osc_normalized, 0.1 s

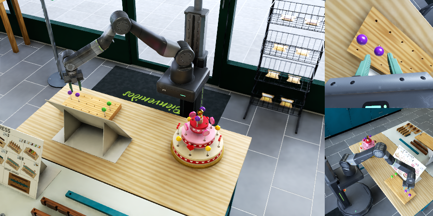R 448 -534 134, 0 0 -100, -70 71 0, 40. Base. Camera 1646 633 1346, -68 -33 -65, -43 90 -1

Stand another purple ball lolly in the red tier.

[-0.003, -0.006, -0.038, 0.000, 0.000, 0.000, 0.28, 0.000, 0.000, 0.000]
